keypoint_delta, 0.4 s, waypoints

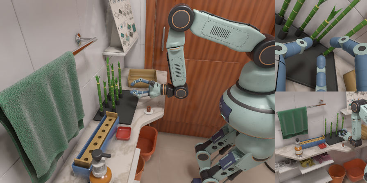R -19 479 823, -97 11 20, 18 -16 97, 36, tips 0 -26 146, 22 13 147, -22 13 146. Base. Camera 594, 0 51 86, 100 -1 0

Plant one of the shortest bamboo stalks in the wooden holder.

R469515512499462500497480493t500500500i500500500m500500500 B500500500
